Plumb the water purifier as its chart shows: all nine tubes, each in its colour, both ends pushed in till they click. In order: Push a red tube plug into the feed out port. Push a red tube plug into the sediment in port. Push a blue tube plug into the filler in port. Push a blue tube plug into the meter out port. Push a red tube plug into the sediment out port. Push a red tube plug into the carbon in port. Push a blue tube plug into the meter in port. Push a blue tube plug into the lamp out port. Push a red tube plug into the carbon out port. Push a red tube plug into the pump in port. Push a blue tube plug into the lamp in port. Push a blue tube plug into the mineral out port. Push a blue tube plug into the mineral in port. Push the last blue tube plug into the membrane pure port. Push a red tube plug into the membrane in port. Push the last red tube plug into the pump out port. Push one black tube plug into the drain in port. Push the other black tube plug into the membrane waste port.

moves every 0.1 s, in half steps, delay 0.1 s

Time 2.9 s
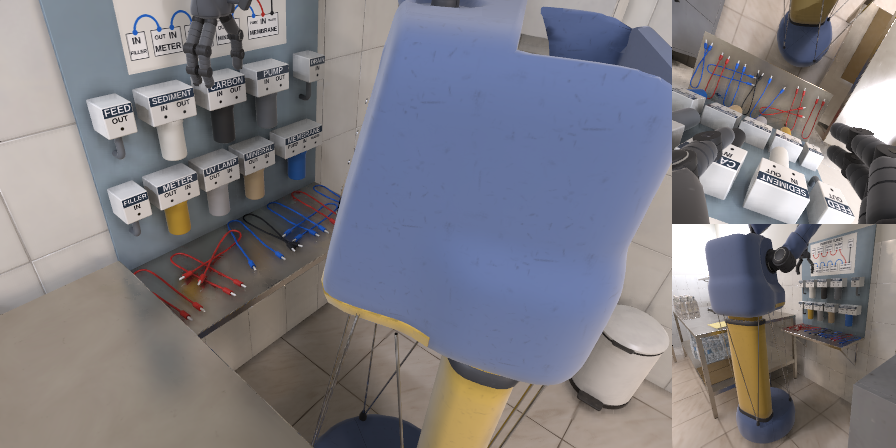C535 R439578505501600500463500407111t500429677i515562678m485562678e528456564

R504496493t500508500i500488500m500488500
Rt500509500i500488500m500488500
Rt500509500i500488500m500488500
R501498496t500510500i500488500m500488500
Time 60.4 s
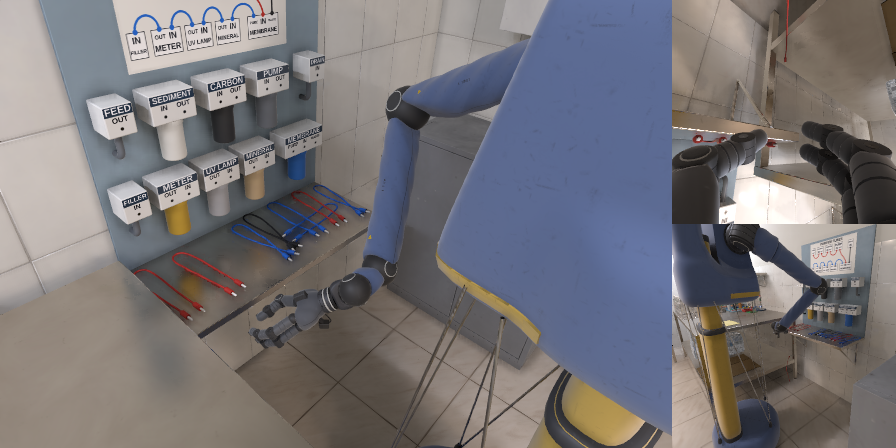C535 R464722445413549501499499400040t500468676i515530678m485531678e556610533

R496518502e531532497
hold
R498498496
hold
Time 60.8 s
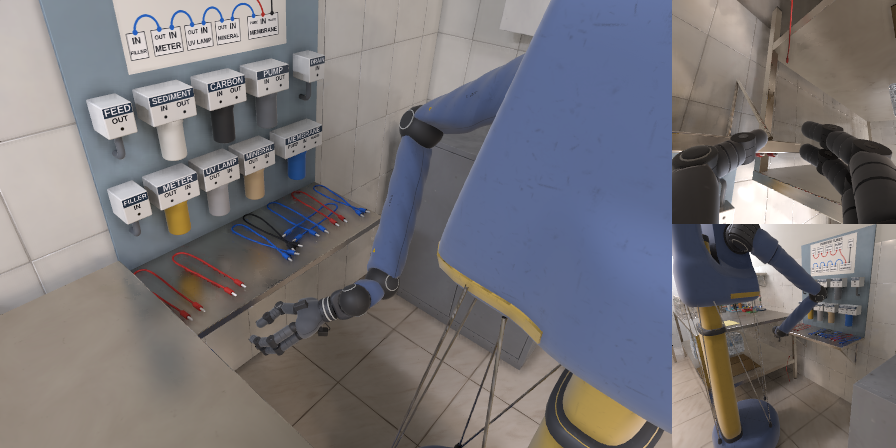C535 R463728446412547501500500400040t500468676i515530678m485531678e564618531

hold
R501502498
R499510497e502512501
R499516497e502520501
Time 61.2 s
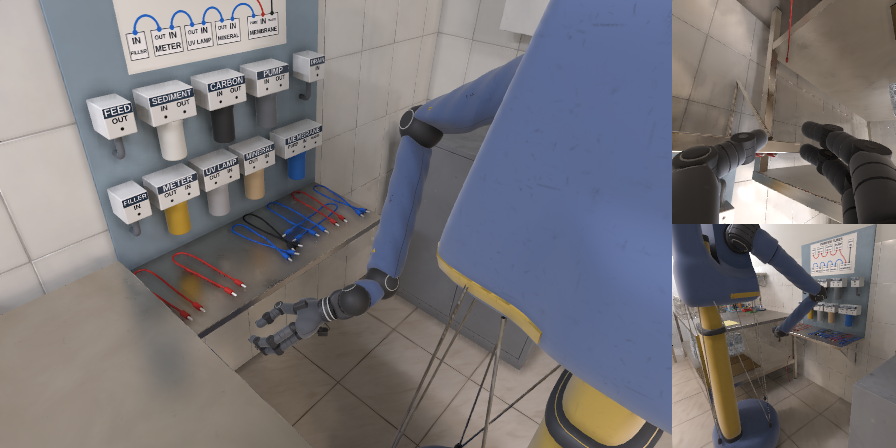C535 R463728446412547500500500400040t500468676i515530678m485531678e564619531

R499522497e502526501
R500528500e500530500
R501536498e500538500
R499540497e500542500
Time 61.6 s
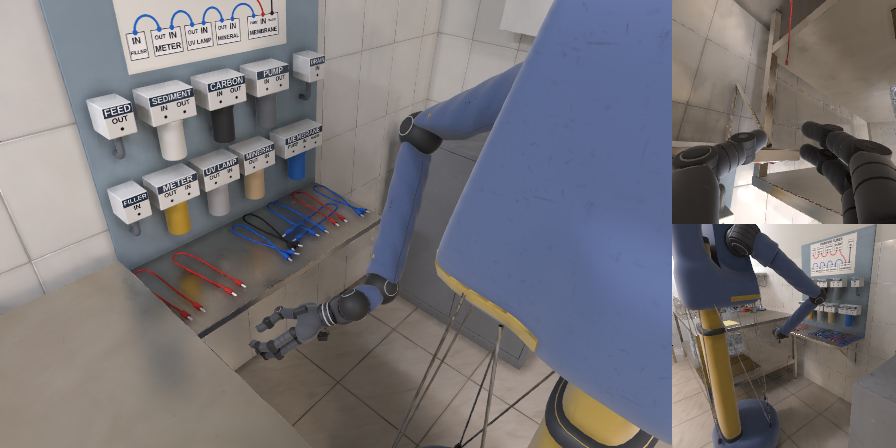C535 R463734446412547501499500400040t500468676i515530678m485531678e564626531

R499546497e501546498
R499554497e503552495
R501548498e503548499
R501542498e502544501
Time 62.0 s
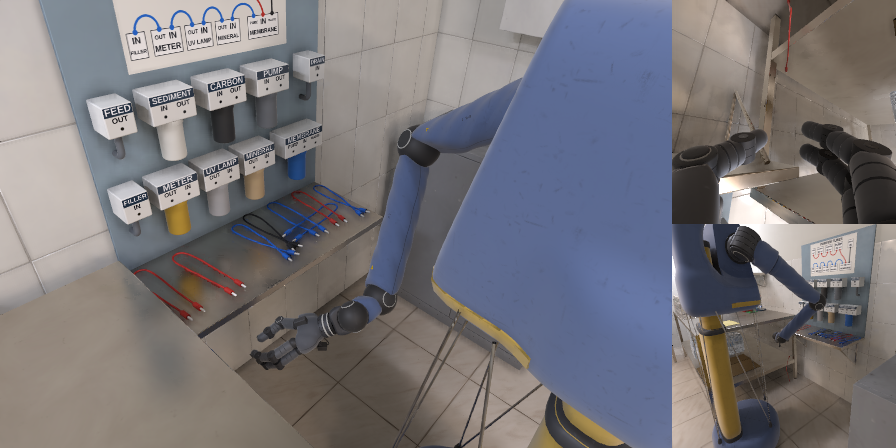C535 R463743446412547500500500400040t500468676i515530678m485531678e564633531

R500538500e501540503
R498542499e501544498
R499540497e500542500
R501540498e500542500
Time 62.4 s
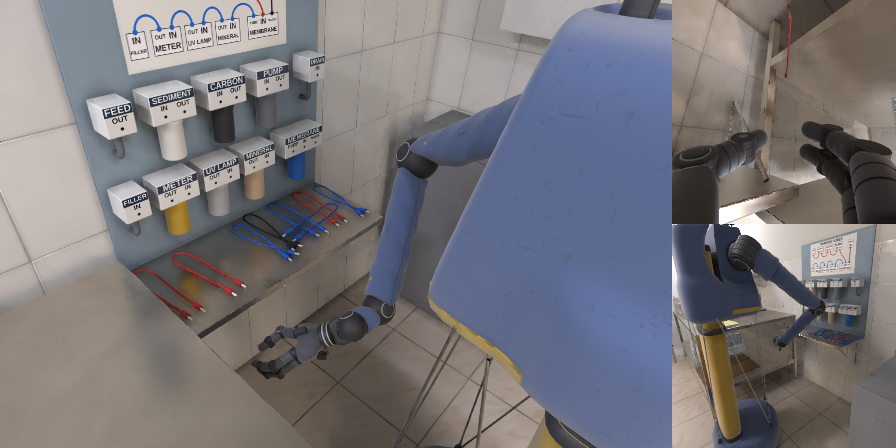C535 R463753446412547501500500400040t500468676i515530678m485531678e565643531

R501538498e501542503
R501540498e502544501
R499540497e500542500
R498542499e501544498
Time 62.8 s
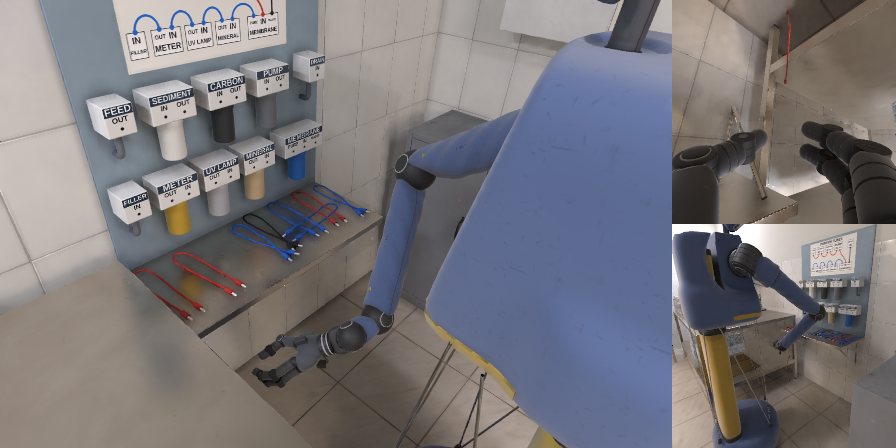C535 R463763446412547501500500400040t500468676i515530678m485531678e565654531

R498542499e500542500
R501540498e500542500
R501538498e500540500
R501538498e502540501
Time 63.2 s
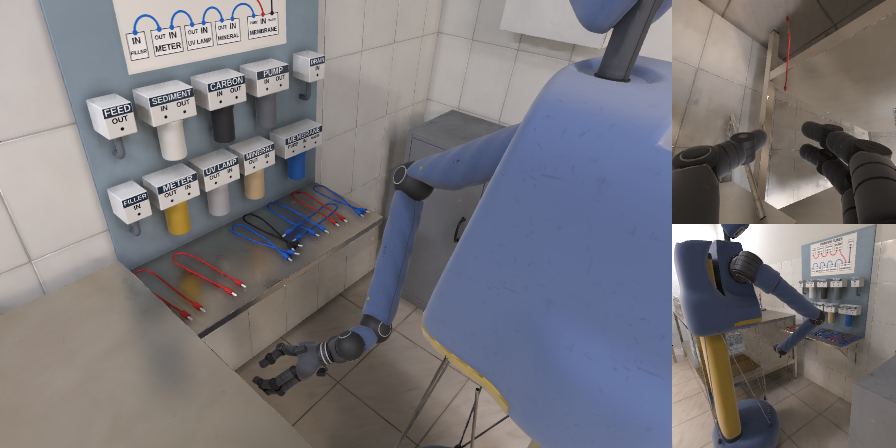C535 R463770446412547501500500400040t500468676i515530678m485531678e564660531

R500538500e502542501
R499540497e500544500
R499540497e500542500
R499540497e500542500
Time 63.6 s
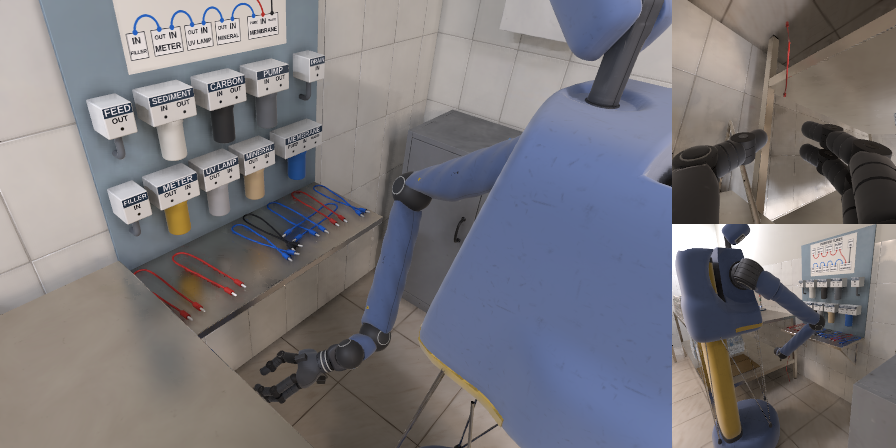C535 R463779446412547501499500400040t500468676i515530678m485531678e565669531

R500540500e500542500
R501538498e499540502
R501540498e500542500
R501540498e502544501
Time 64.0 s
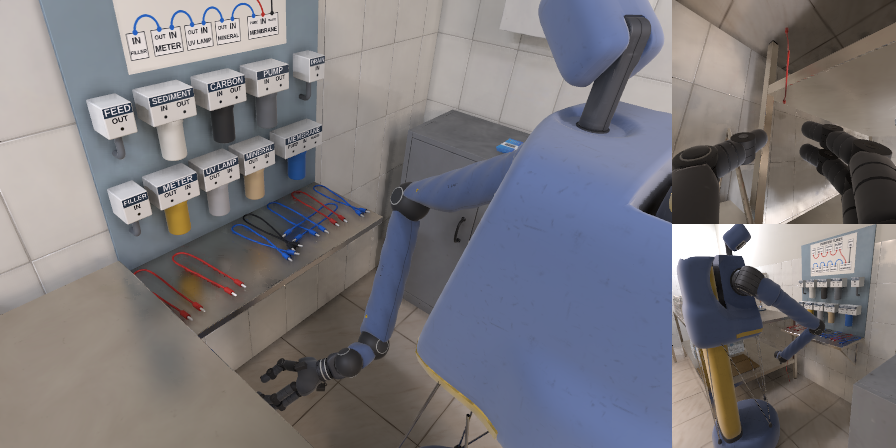C535 R463789446412547500500500400040t500468676i515530678m485531678e564680531

R500544500e502546501
R498544499e500546500
R498544499e501546498
R501538498e500542500
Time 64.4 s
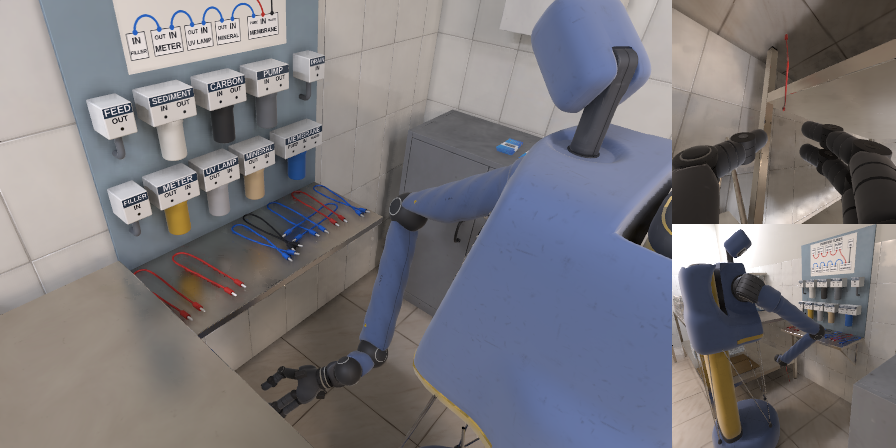C535 R463797446412547500500500400040t500468676i515530678m485531678e564687531

R501542498e500544500
R501542498e500544500
R500542500e501544498
R500538500e500542500
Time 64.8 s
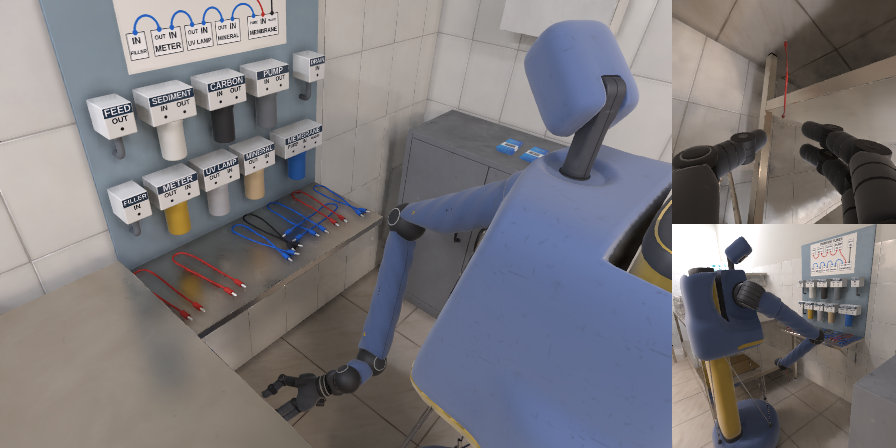C535 R463806446412547500500500400040t500468676i515530678m485531678e564696531

R499540497e500544500
R499540497e500544500
R500540500e500544500
R500542500e500544500
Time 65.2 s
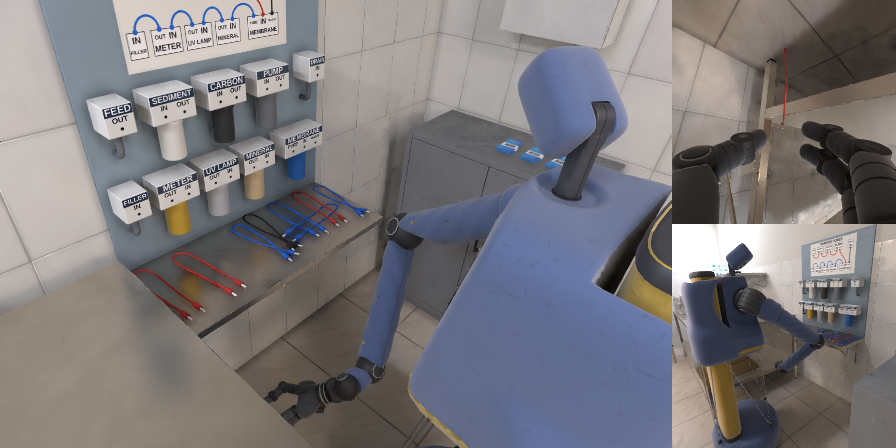C535 R463815446412547500500500400040t500468676i515530678m485531678e564705531

R500542500e500544500
R501538498e500542500
R501530498e499536504
R500522500e499530504
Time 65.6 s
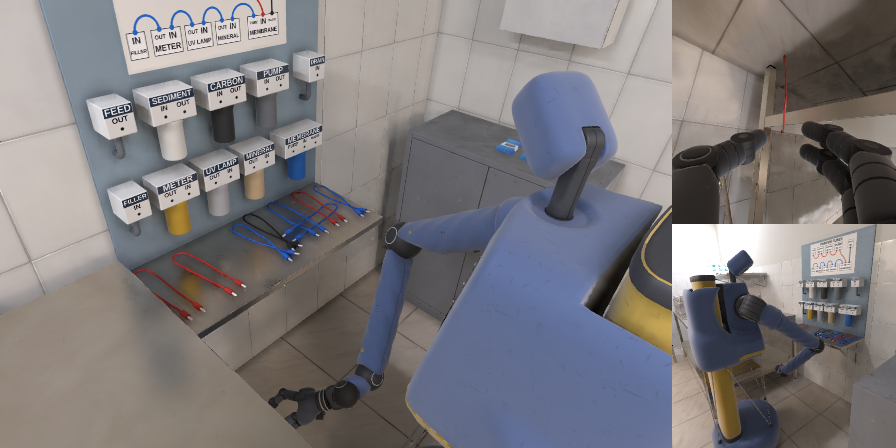C535 R463825446412547500500500400040t500468676i515530678m485531678e564716531

R498516499e499522502
R499510497e500512500
hold
hold
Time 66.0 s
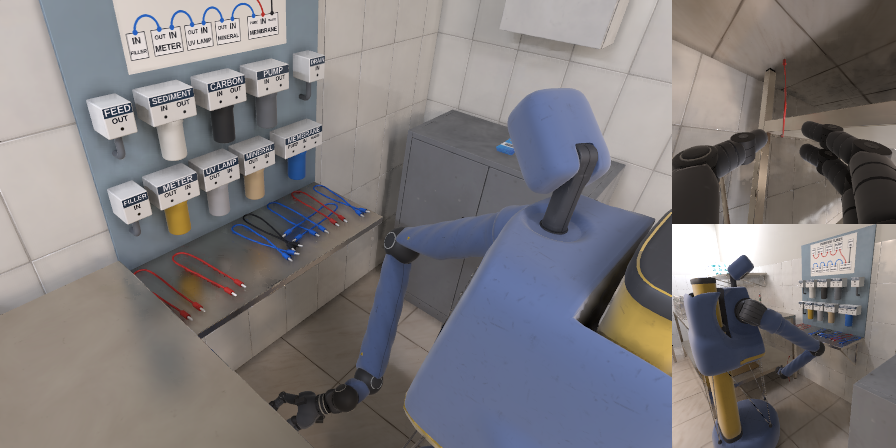C535 R463828446412547501500500400040t500468676i515530678m485531678e564718532

R498502499
R491504499e508510496
R481508499e516520494
R464518500e532538488
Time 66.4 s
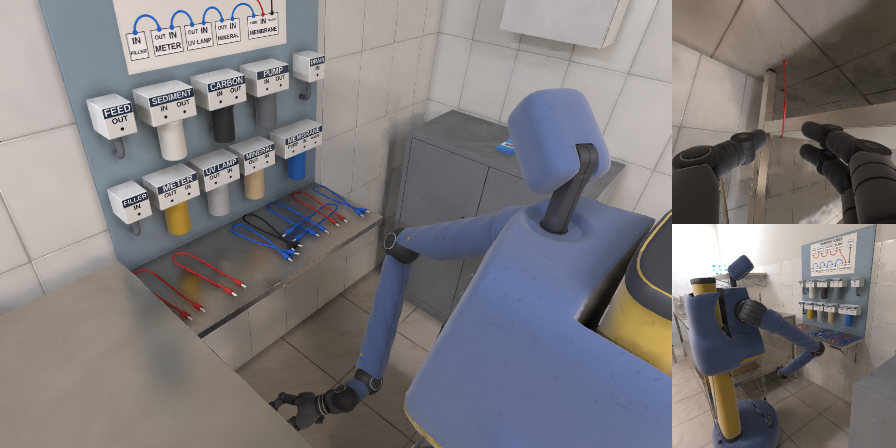C535 R462828446412547500500500400040t500468676i515530678m485531678e566720531

R448528501e543556479
R434534501499500502500e550568466
R427538501e544572453
R431536502e515552452
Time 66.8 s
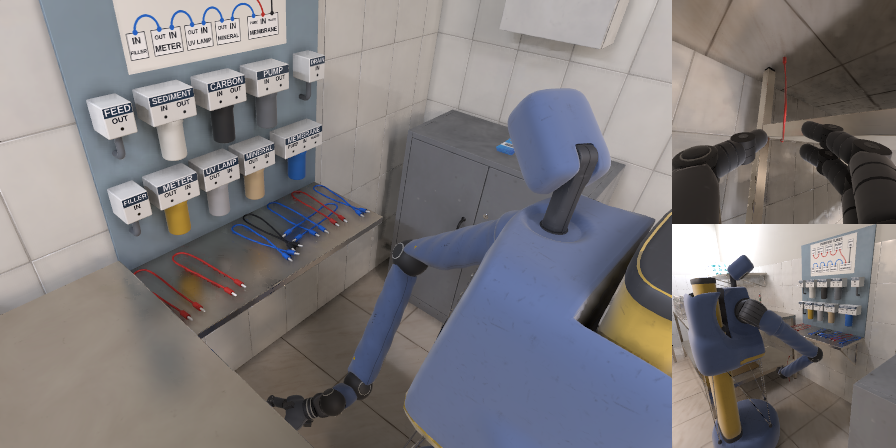C535 R450835446412547501499500400040t500468676i515530678m485531678e574733524

R440532500
R455520499
R474514499
R488504499
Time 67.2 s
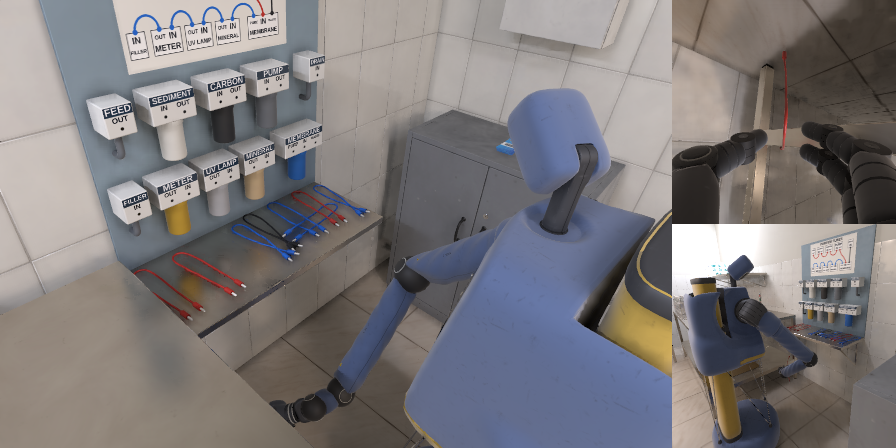C535 R439841446411546500499500400040t500468676i515530678m485531678e572737518

hold
hold
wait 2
R497500501
R499500502
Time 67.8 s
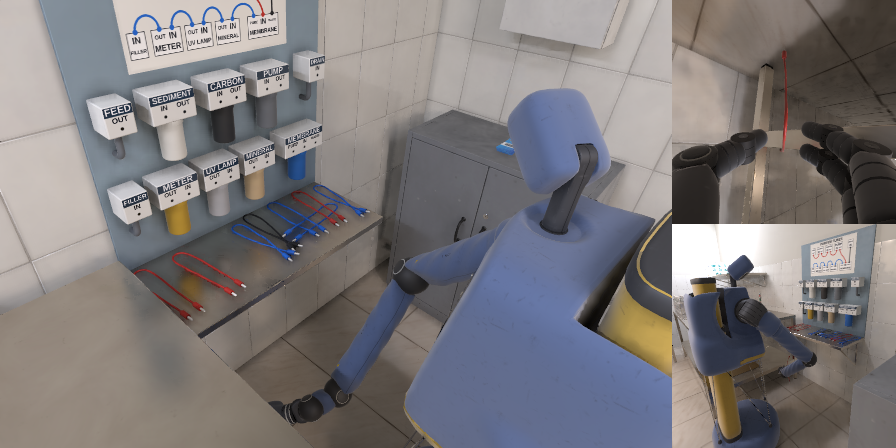C535 R438841446412547500499500400040t500468676i515530678m485531678e572737517

hold
hold
hold
R494502498t500503500i500497500m500496500
R487506498t500504500i500496500m500495500
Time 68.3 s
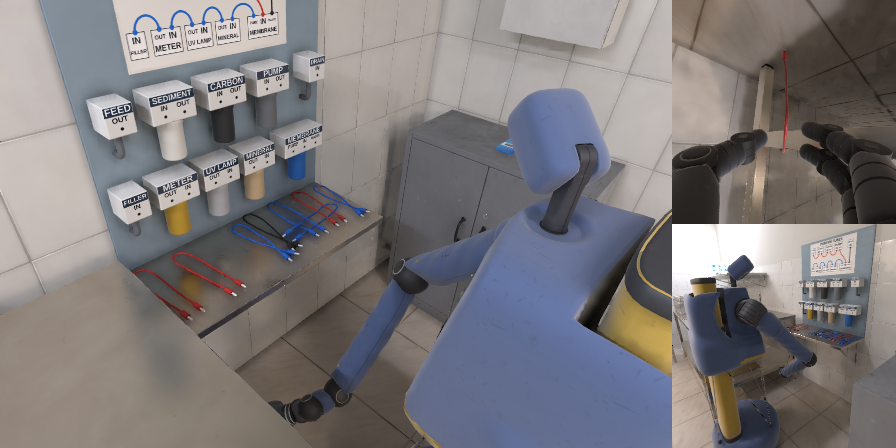C535 R438842446412547500499500400040t500468676i515530678m485531678e571737517

R477510499i500496500m500495500
R469514499t500499500i500501500m500499500
R463518497t500503500i500498500m500498500
R462518496t500502500i500498500
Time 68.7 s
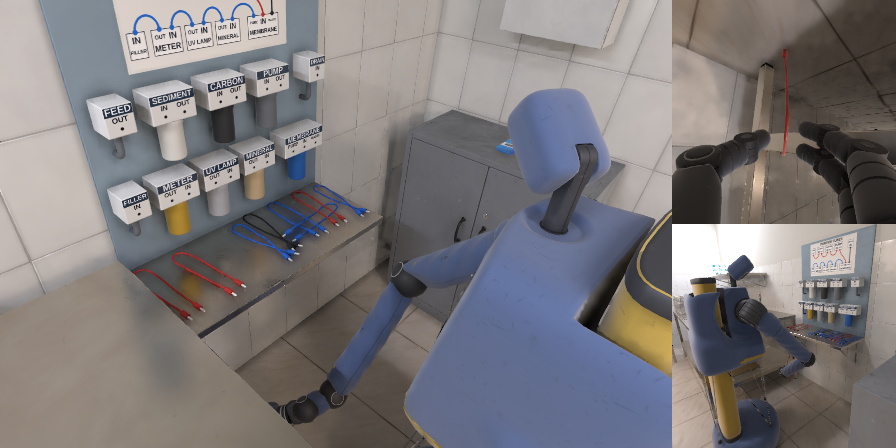C535 R433844447411546500499500400032t500472676i515527678m485526678e569738514

R461518498t500502500i500498500
R461518498501500498500i500498500
R462518499t500502500i500499500m500498500e472502467
R465516498t500499500i500501500m500499500e472502469
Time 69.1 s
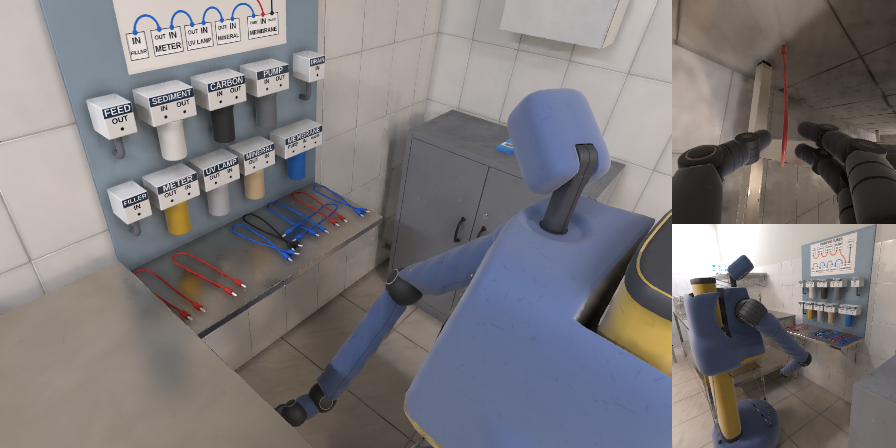C535 R424849446412547500499500400029t500473676i515525678m485525678e563740505

R475512498t500502500i500499500m500498500
R484508499t500500501m500501500
Ri500499500
Rt500499500
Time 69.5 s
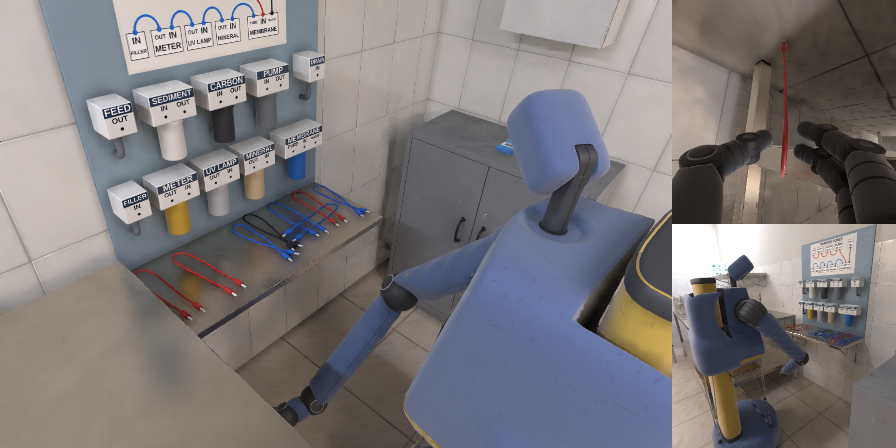C535 R419851446412547500500500400027t500475676i515525678m485523678e561741502

hold
Rt500505500i500497501m500496500
Rt500505500i500496500m500495500
Rt500505500i500495500m500495500
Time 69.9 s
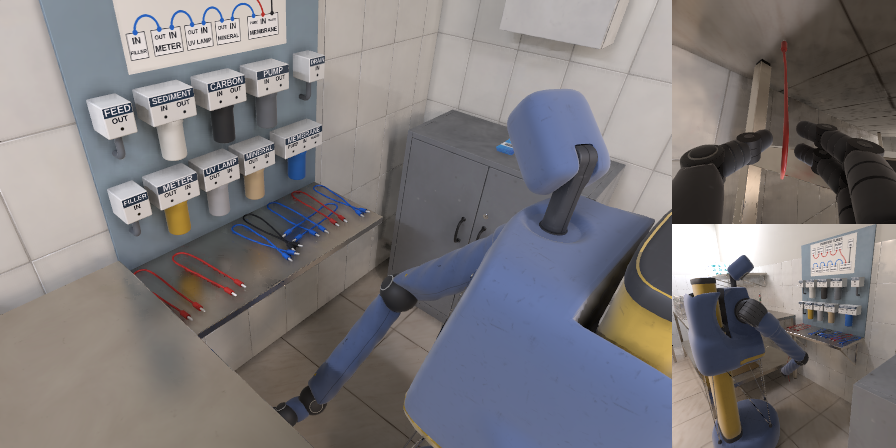C535 R419851446412547500499500400024t500476677i515523678m485523678e561741501

Rt500505500i500495500m500495500
Rt500505500i500495500m500495500
Rt500505500i500495500m500495500
Rt500505500i500495500m500495500
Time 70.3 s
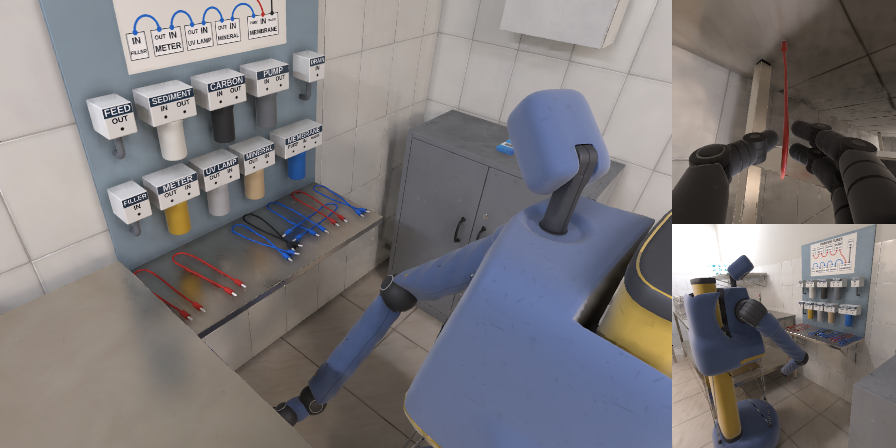C535 R419851446412547500499500400012t500482677i515517678m485517678e561741501

Rt500505500i500495500m500495500
Rt500505500i500495500m500495500
Rt500505500i500495500m500495500
Rt500504500i500495500m500495500
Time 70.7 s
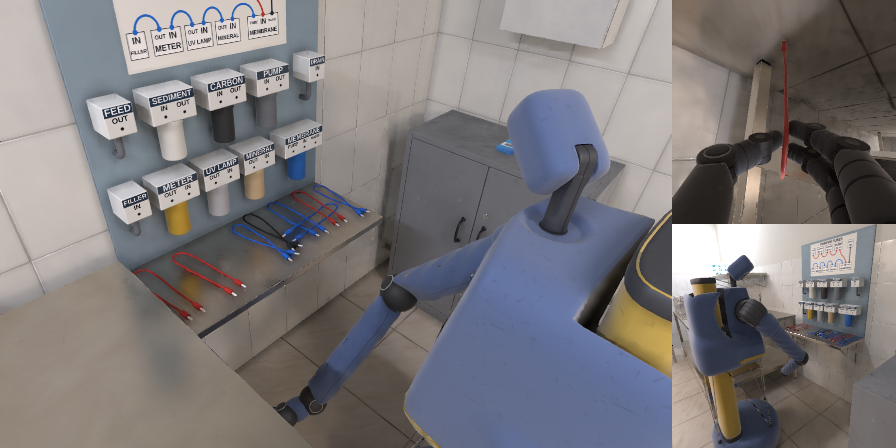C535 R419851446412547500499500400000t500489677i515511678m485511678e561741501

Rt500502499i500498499m500498499
Rt500505498i500496498m500496498
Rt500506498i500496498m500496498
Rm500496499
hold
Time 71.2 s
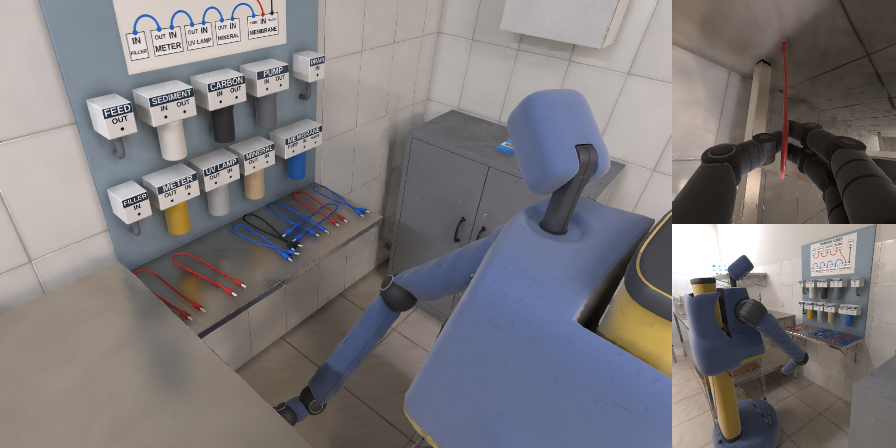C535 R419851446412547500499500400000t500493675i515507677m485507677e561741501

hold
R503496499501500498500i500497499
R506492499
R511486498500500493500
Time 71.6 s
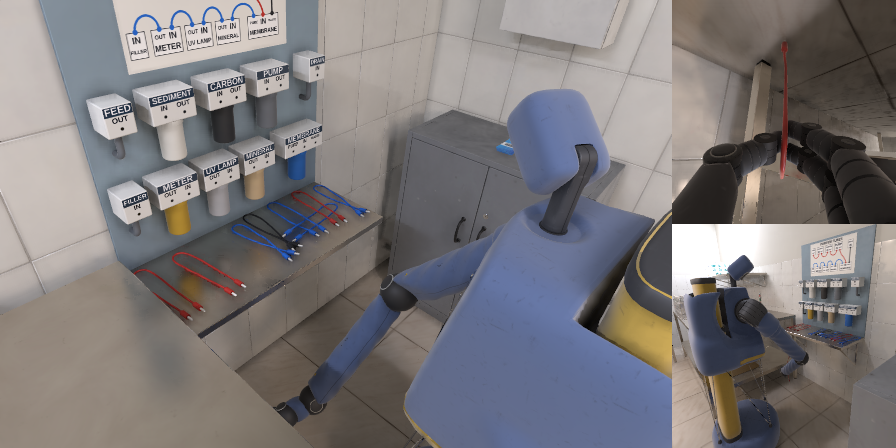C535 R419851446412548501499500400000t500494676i515507677m485507677e561740502

R517482500501500488500i500497499
R524474500500500486500
R530470499499500480500
R534464499499500473500
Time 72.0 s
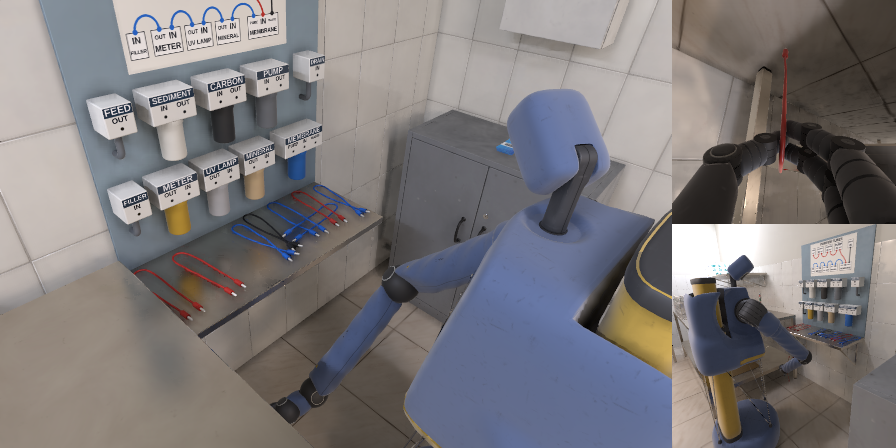C535 R424847446416555501499500400000t500494676i515507677m485507677e562738508

R537462499500498468500
R540460498499498466500e506466545
R542458499499500463500
R542458499500500461500
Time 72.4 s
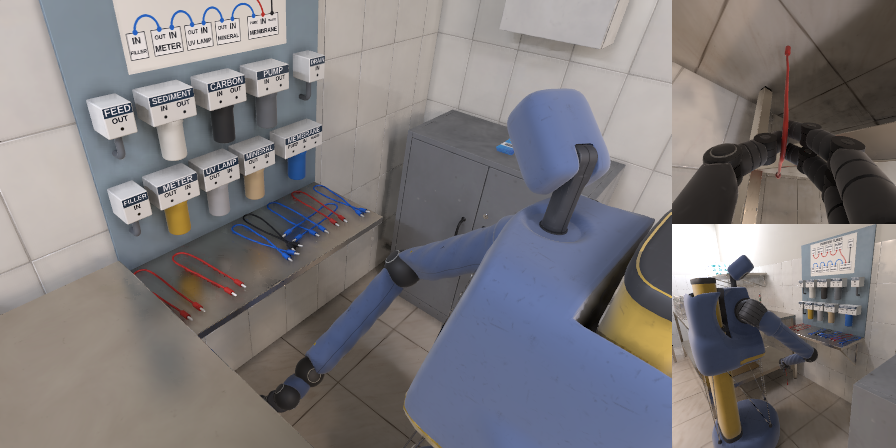C535 R433839446432574500499500400000t500494676i515507677m485507677e565730520

R543458500501500460500
R543458500501500460500
R543460500501498460500
R547462502501496462500
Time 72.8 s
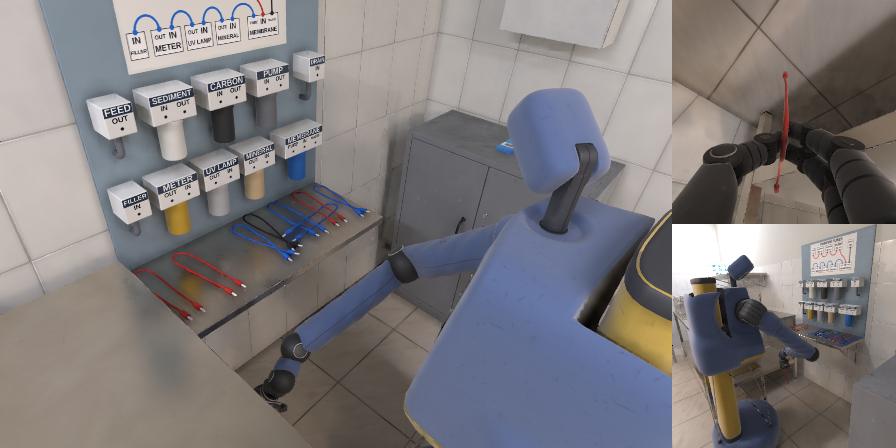C535 R442832446451587500500500400000t500494676i515507677m485507677e566730521

R550462505504492466500
R555466508505484472500e476482500
R557466512506478477500
R562468513506474480500
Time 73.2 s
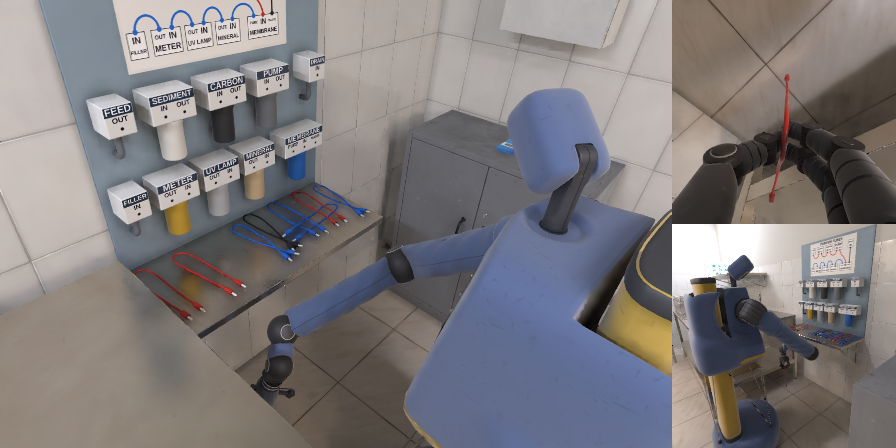C535 R455824448470595499511502401000t500494676i515507677m485507677e563727522

R563468514507470483500
R565470515506468485500
R564470516506468485500i500497499e489450538
R563470514506468485500e470422548
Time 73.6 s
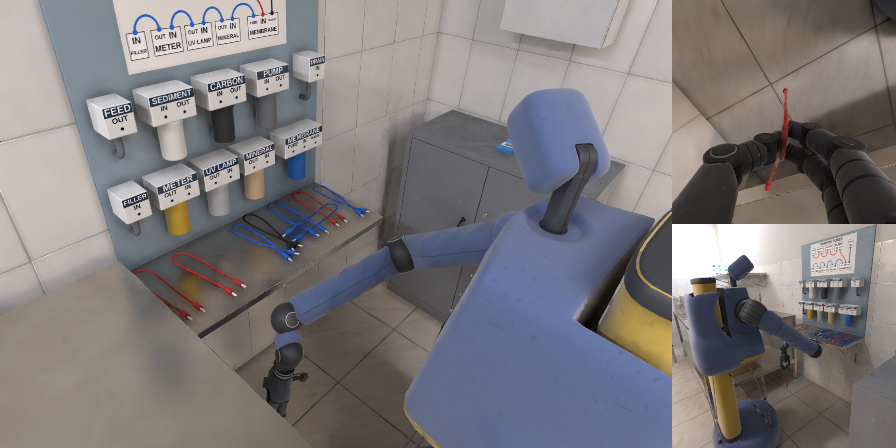C535 R467819451479598497530504405000t500494676i515507677m485507677e564723527

R562468515506468485500e461402551
R565468515506468485500e458394549
R565468515505468486500e456388543
R565470515504468483500e462398535
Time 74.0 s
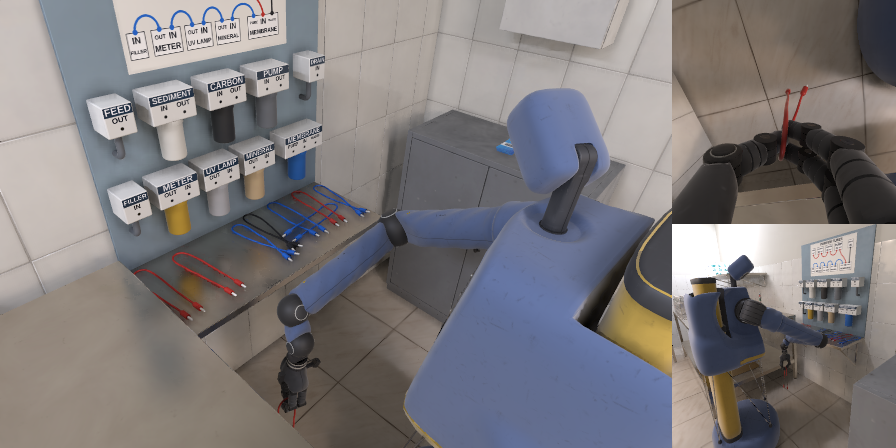C535 R480812454487599498551505414000t500494676i515507677m485507678e558705537

R563470514504470483500e469410525
R559470513505472486500e470416519
R550474512503476488500e481438514
R536482507502482489500e492468509
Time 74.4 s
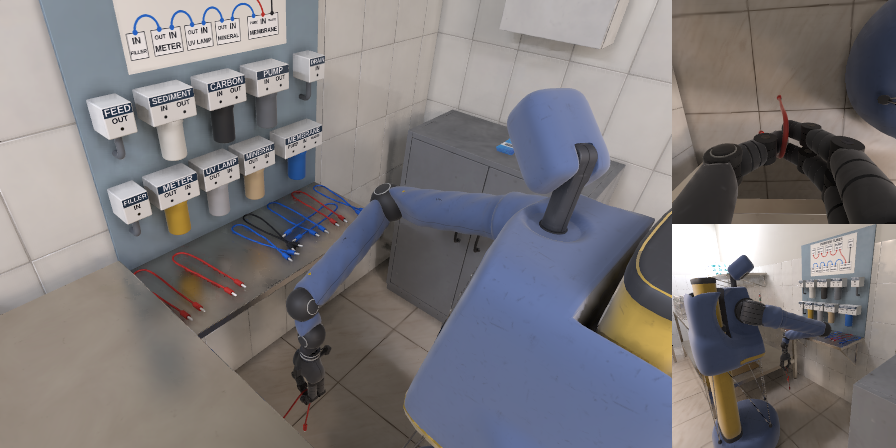C535 R494806458497600500570502428000t500494676i515507677m485507678e550683544

R522490503502488494500e497484505
R511494502e499494502
hold
R501498498499500497500
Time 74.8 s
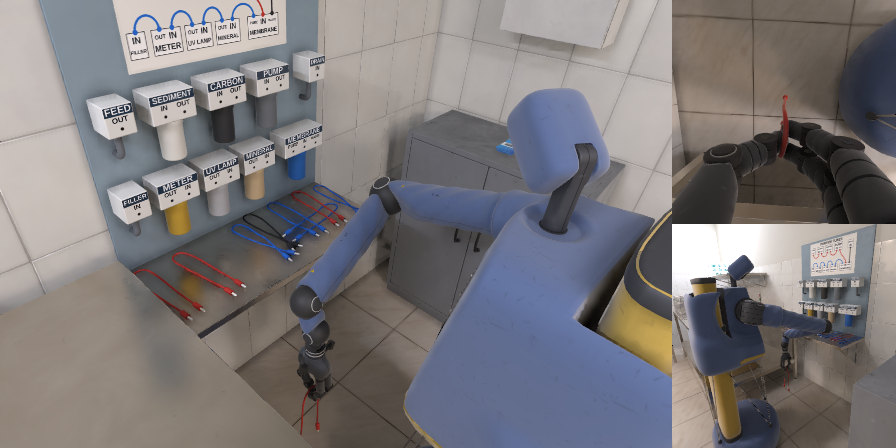C535 R497805458499600500573501432000t500494676i515507677m485506677e550681544

Rt500504498m500497499
hold
hold
hold
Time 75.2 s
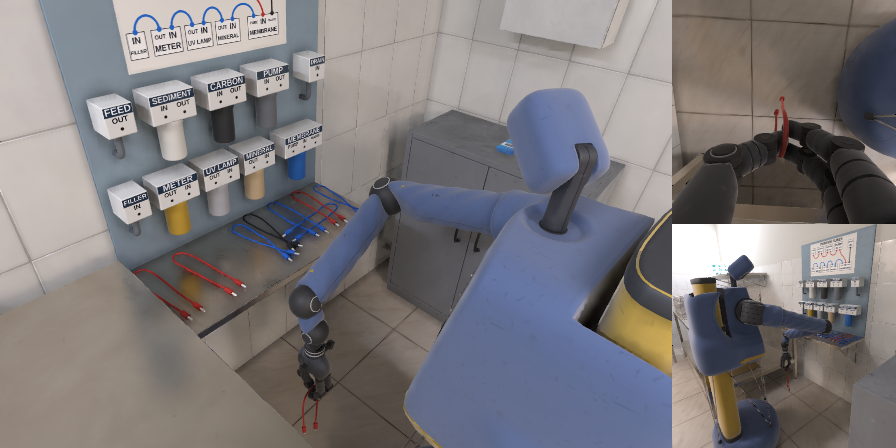C535 R497805458500600500573500432000t500494676i515507677m485506677e550681544

hold
hold
R501496498
R501492498e502494501
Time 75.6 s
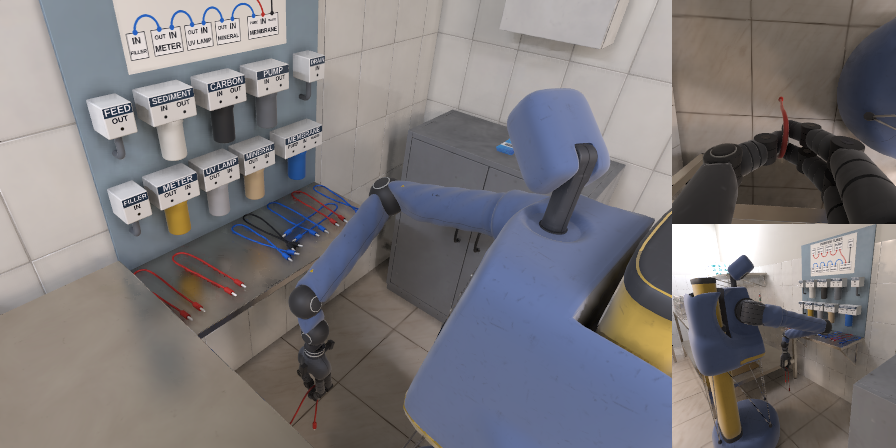C535 R497805458500600500573500432000t500494676i515507677m485506677e550681544

R500484500e502488501
R498476499e502480501
R499472497e502474501
R499466497e503468499
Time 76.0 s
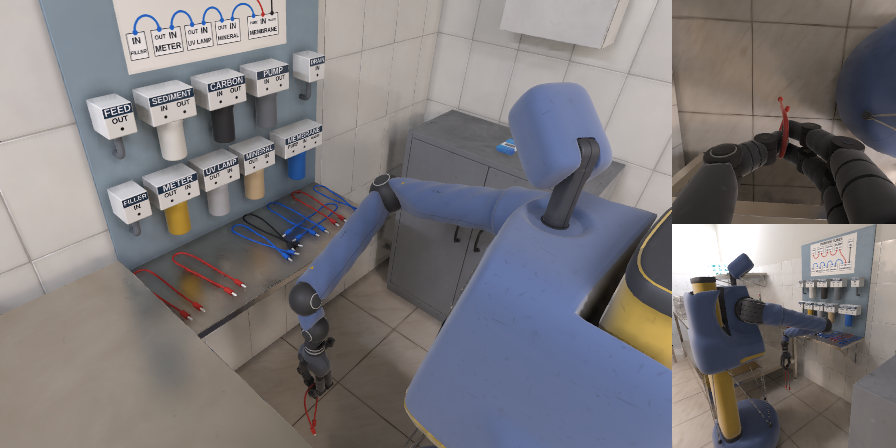C535 R497801458500600500573500432000t500494676i515507677m485506677e550678544

R500460500e503462499
R500452500e502456501
R501448498e501454503
R501444498e501454503
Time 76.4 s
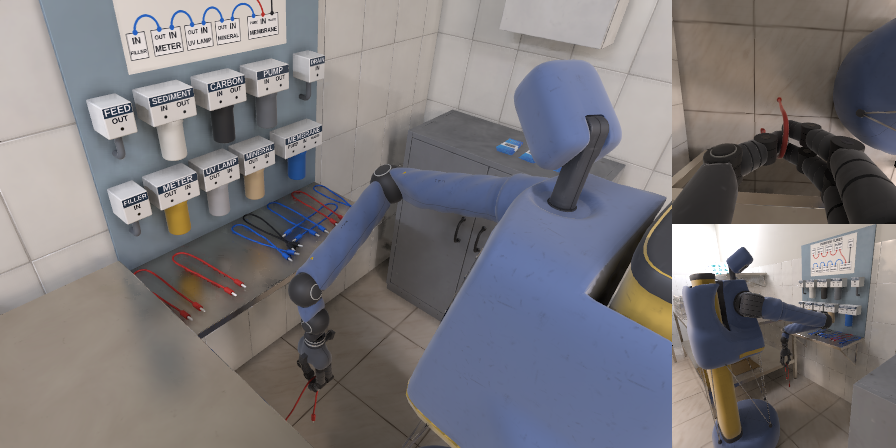C535 R497793458500600500573500432000t500494676i515507677m485506677e550670544

R501450498e502456501
R498454499e502458501
R498456499e502460501
R499458497e502462501
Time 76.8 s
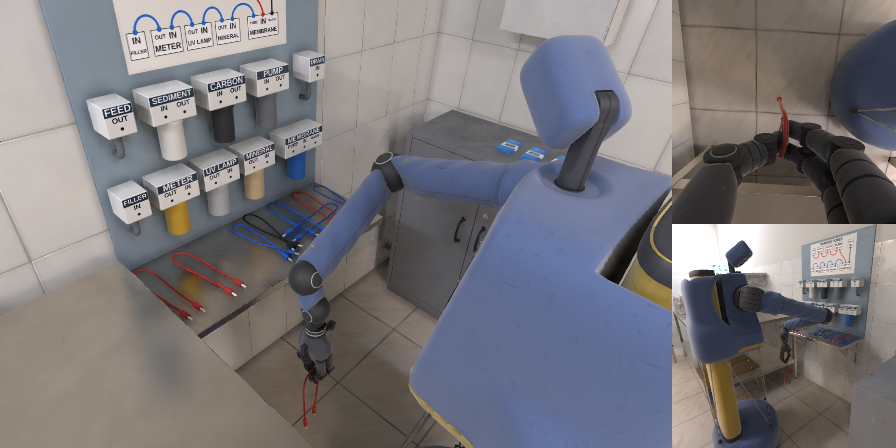C535 R497782458500600500573500432000t500494676i515507677m485506677e549660545

R501458498e502462501
R501462498e503464499
R498456499e502460501
R499460497e502462501
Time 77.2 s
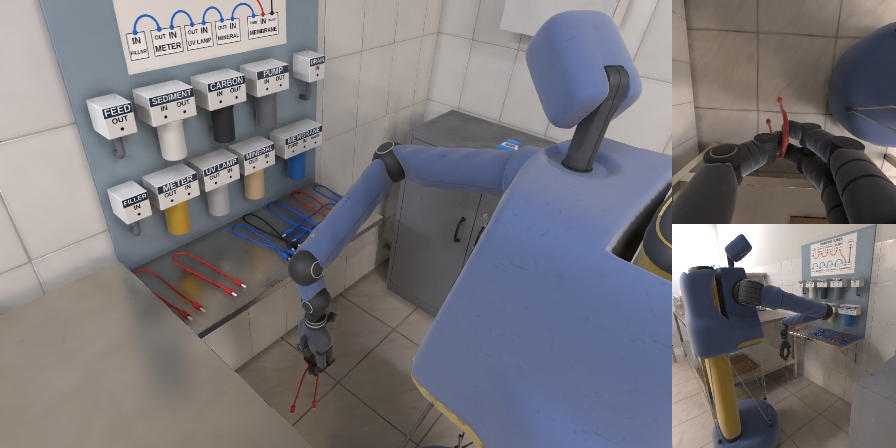C535 R497774458500600500573500432000t500494676i515507677m485506677e549652545

R499458497e502462501
R501460498e503464499
R500454500e502458501
R501460498e502460501
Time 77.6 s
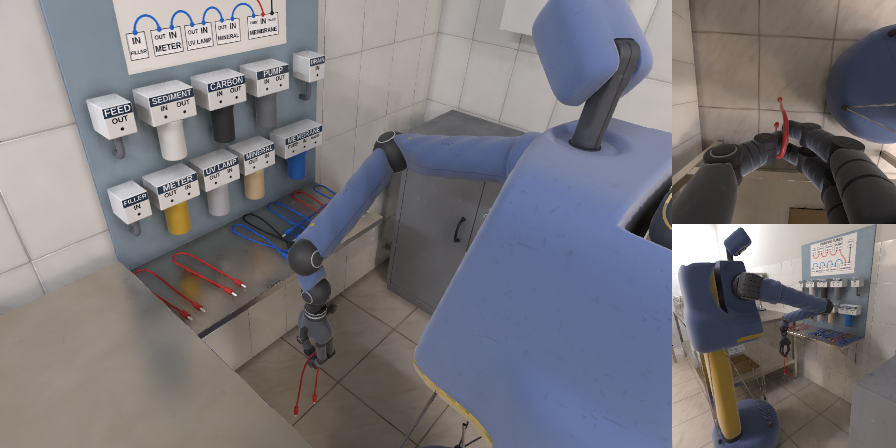C535 R497765458500600500573500432000t500494676i515507677m485506677e549641545

R499460497e502462501
R499458497e502464501
R501460498e503464502
R501460498e503462502
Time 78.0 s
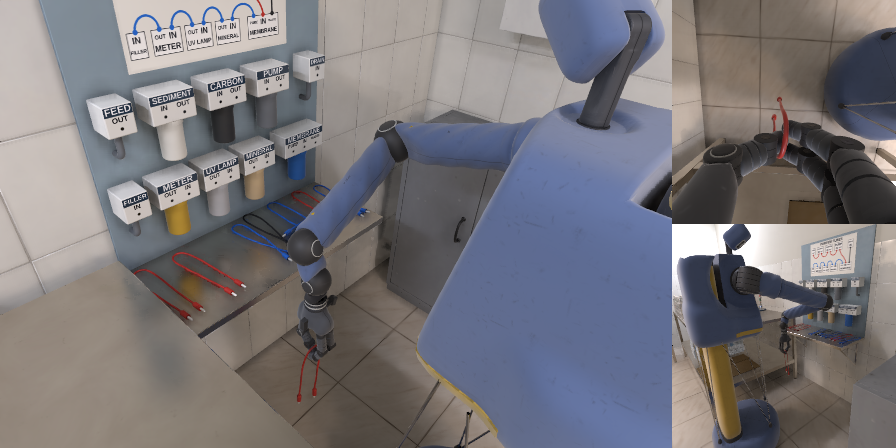C535 R497756458500600500573500432000t500494676i515507677m485506677e549633545

R499460497e502462501
R498460499e502464501
R498462499e503466499
R501458498e504462501
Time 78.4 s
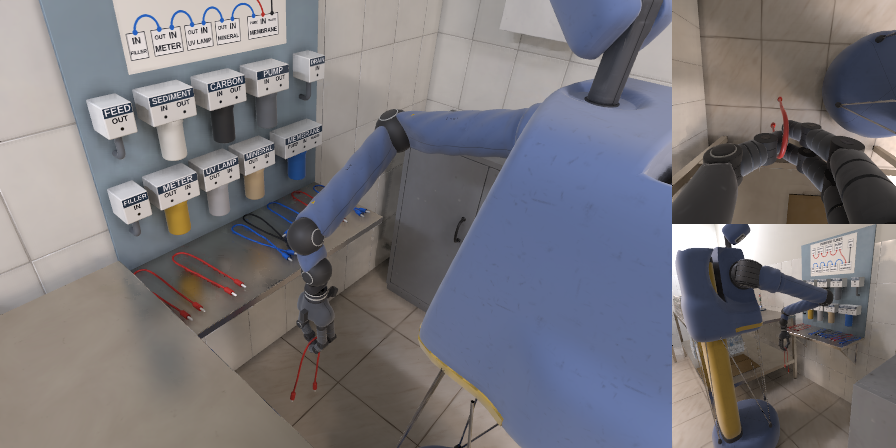C535 R497749458500600500573500432000t500494676i515507677m485506677e549625544

R501452498e502456501
R501454498e502458501
R499458497e502460501
R499460497e502460501
